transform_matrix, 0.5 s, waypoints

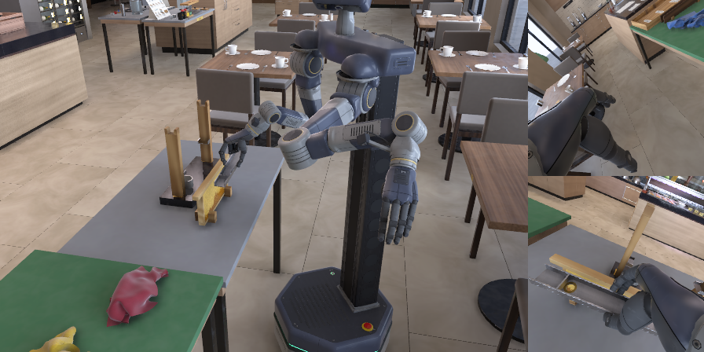R 414 -102 201, 24 25 -94, 87 -49 9, 35, tips 15 21 124, 23 71 126, 7 72 125, -10 42 56, -22 42 51. L 216 660 360, 14 3 -99, -49 -86 -10, 96, tips 15 12 123, 21 -106 124, 4 -106 125, -13 -107 122, -28 -104 102. Base. Camera 732 1456 963, -24 -85 -46, -96 28 -1
right matrix: 0.439 0.867 0.235 0.414 0.834 -0.491 0.252 -0.102 0.334 0.086 -0.939 0.201; gripper: 0.035; thumb: 0.015 0.021 0.124; index: 0.023 0.071 0.126; middle: 0.007 0.072 0.125; ring: -0.010 0.042 0.056; little: -0.022 0.042 0.051
left matrix: 0.858 -0.494 0.141 0.216 -0.503 -0.863 0.034 0.660 0.105 -0.101 -0.989 0.360; gripper: 0.096; thumb: 0.015 0.012 0.123; index: 0.021 -0.106 0.124; middle: 0.004 -0.106 0.125; ring: -0.013 -0.107 0.122; little: -0.028 -0.104 0.102
base: 0.000 0.000 0.000

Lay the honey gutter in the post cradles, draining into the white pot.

right matrix: 0.420 0.855 0.305 0.443 0.855 -0.485 0.185 -0.241 0.306 0.183 -0.934 0.253; gripper: 0.020; thumb: 0.016 0.034 0.122; index: 0.023 0.064 0.124; middle: 0.006 0.065 0.123; ring: -0.011 0.042 0.056; little: -0.021 0.041 0.052
left matrix: 0.858 -0.494 0.143 0.216 -0.503 -0.863 0.036 0.660 0.106 -0.102 -0.989 0.361
